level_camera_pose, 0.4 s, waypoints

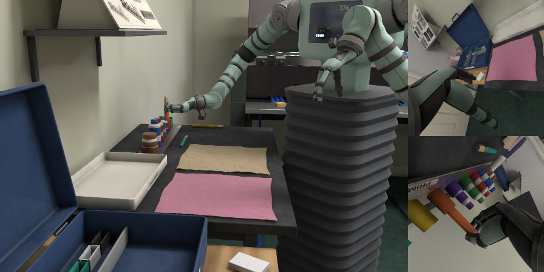R -148 304 1546, -99 0 16, -16 2 -99, 13, tips 13 27 104, 18 52 105, 3 52 105. L 313 155 952, 0 100 0, 77 0 64, 81, tips 13 10 103, 18 -89 104, 3 -90 105. Base. Camera 413, 0 26 96, 100 0 0
R463576637401500516484502401013t500500500i500500500m500500500 L578539488500600500577500564081t500500500i500500500m500500500 B500500500

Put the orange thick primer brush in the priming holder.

R463578637401500516484502401000t501513495i500491497m500495498
